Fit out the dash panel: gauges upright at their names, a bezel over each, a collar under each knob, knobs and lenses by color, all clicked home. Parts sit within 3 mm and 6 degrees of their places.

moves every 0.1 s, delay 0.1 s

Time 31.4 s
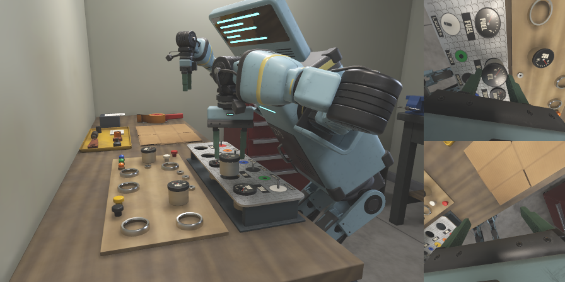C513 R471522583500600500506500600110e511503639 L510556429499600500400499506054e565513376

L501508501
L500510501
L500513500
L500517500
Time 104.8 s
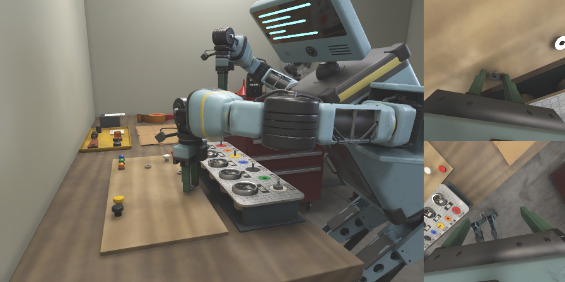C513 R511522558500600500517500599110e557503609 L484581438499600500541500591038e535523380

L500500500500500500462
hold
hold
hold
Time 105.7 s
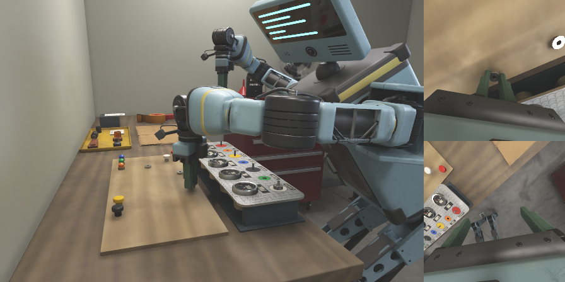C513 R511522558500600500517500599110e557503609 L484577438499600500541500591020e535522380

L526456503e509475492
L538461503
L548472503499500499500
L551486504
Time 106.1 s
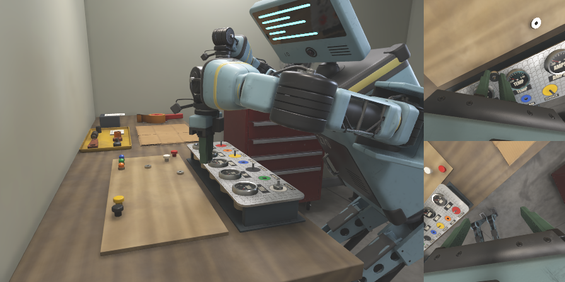C513 R511522558500600500517500599110e557503609 L500559440498600500541501591020e540512374

L551498504e511494487
L550505504e511495487
L547505504
L535505503
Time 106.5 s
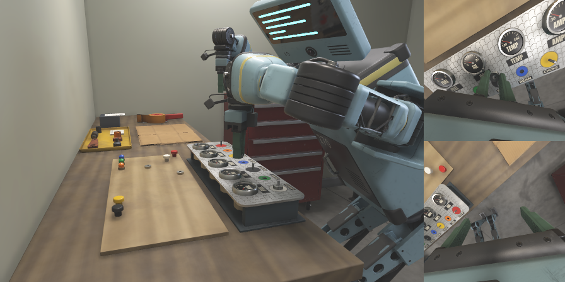C513 R511522558500600500517500599110e557503609 L520559441498600500541501591020e544510370

L521505502
L510504501
hold
L500501500
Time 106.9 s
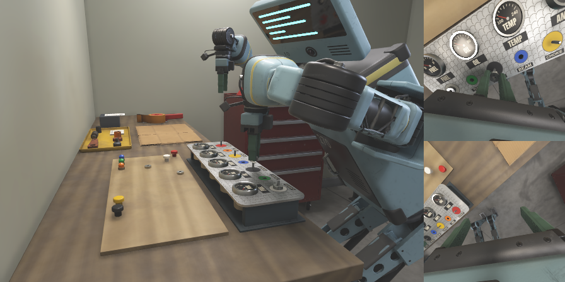C513 R511522558500600500517500599110e557503609 L528560442499600500541501591020e545510368

hold
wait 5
L499503501
L498506501
L499507501
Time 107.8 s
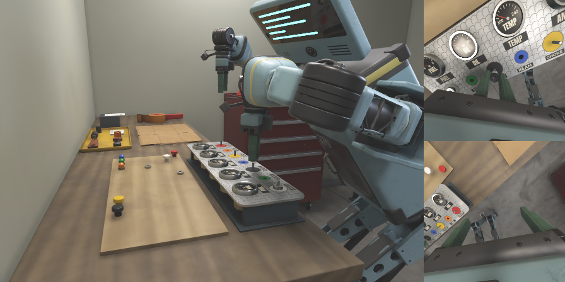C513 R511522558500600500517500599110e557503609 L528561442499600500541500591020e545511368

L500508500
L500510500
L500512500
L500510500
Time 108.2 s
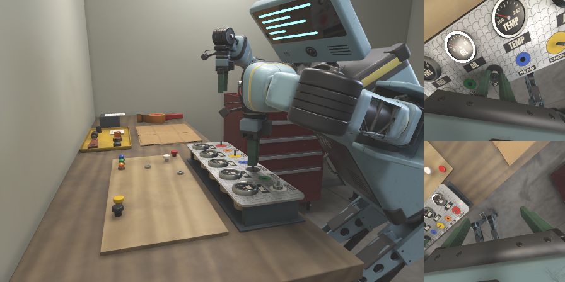C513 R511522558500600500517500599110e557503609 L527565443499600500541500591020e544513368

L500506500
L500503500
hold
hold
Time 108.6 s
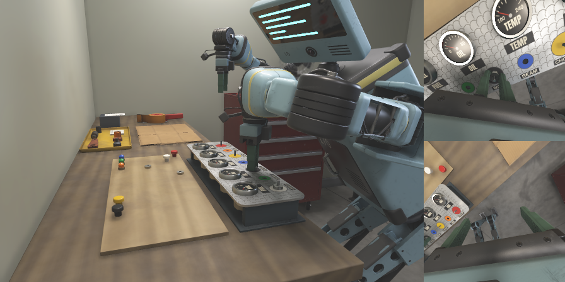C513 R511522558500600500517500599110e557503609 L527567443499600500541500591020e544514368

L500500500
hold
hold
hold
L500500500500500500512
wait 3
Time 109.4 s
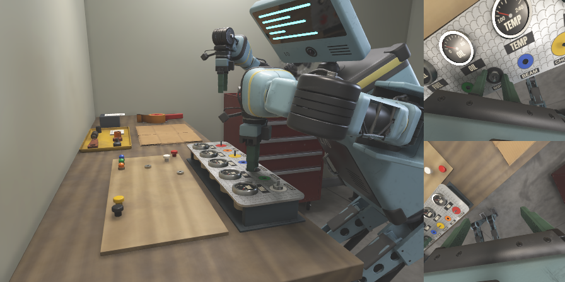C513 R511522558500600500517500599110e557503609 L527567443499600500541500591032e544514368

hold
L500494500
L500486500
L499484501
L497487502500500500506
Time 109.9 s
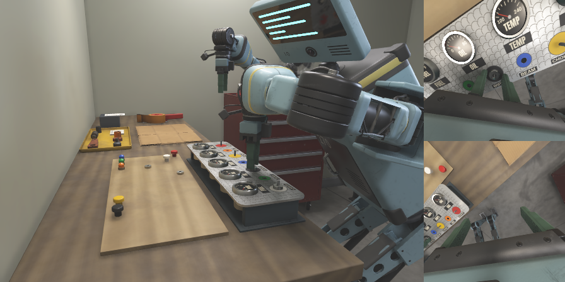C513 R511522558500600500517500599110e557503609 L527564443499600500541500591032e544513368

L483492508500501500500
L467497517
L454500524500502500500e479499532
L446500528500502500500e478498538
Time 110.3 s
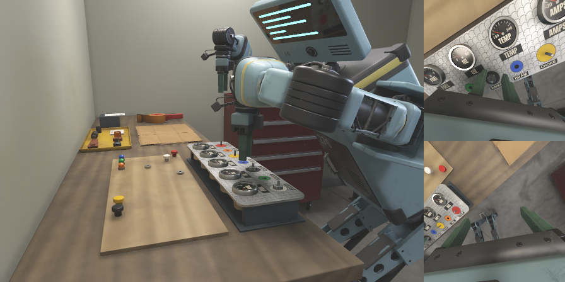C513 R511522558500600500517500599110e557503609 L520560446499600500541500591032e541512373

L443500529500502500500e478502542
L443502529501502501500e480503544
L443509530501502501500
L444518529500503501500
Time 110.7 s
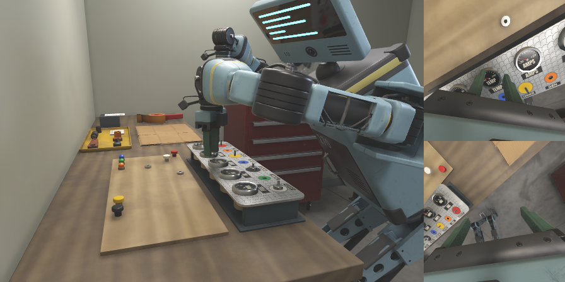C513 R511522558500600500517500599110e557502609 L495561459500600500544500590038e532512391

L453526524
L466530517501501502500
L480526509
L492517503
